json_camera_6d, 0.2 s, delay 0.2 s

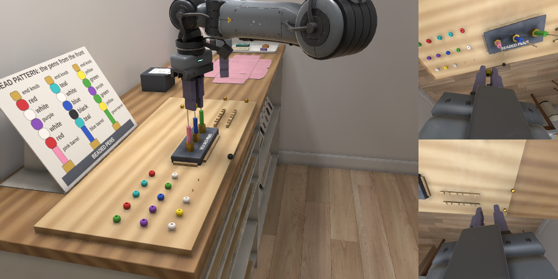R 51 -228 1316, 3 90 43, -1 -43 90, 26. L -36 -86 929, 3 91 42, 64 -34 69, 15. Base. Camera 502, -4 -91 -42
{"right": {"position": [0.051, -0.228, 1.316], "rotation": [-0.999, 0.034, 0.010, -0.005, -0.426, 0.905], "gripper": 0.026}, "left": {"position": [-0.036, -0.086, 0.929], "rotation": [-0.767, -0.249, 0.592, 0.641, -0.345, 0.686], "gripper": 0.015}, "base": [0.000, 0.000, 0.000]}

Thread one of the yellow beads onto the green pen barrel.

{"right": {"position": [0.051, -0.228, 1.317], "rotation": [-0.999, 0.034, 0.010, -0.005, -0.427, 0.904], "gripper": 0.026}, "left": {"position": [-0.032, -0.144, 1.001], "rotation": [-0.767, -0.247, 0.592, 0.641, -0.349, 0.684], "gripper": 0.011}, "base": [0.000, 0.000, 0.000]}
